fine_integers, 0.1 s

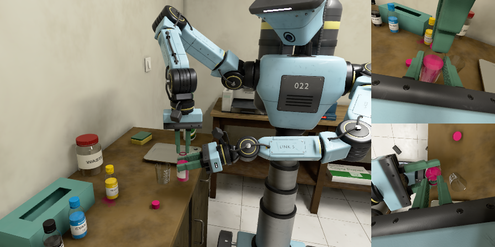R 383 -360 170, -1 1 -100, 29 -96 -1, 17. L 383 -365 117, 21 -94 -26, -98 -21 0, 36. Camera 1060 -183 500, -91 -23 -33, -24 97 0
38303,-36001,16960,-31011,-4531,98,1667,38326,-36467,11702,15787,-12730,12101,3642

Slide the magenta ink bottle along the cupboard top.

38302,-36004,16990,-31013,-4523,107,119,38355,-36451,11693,15798,-12729,12115,2644
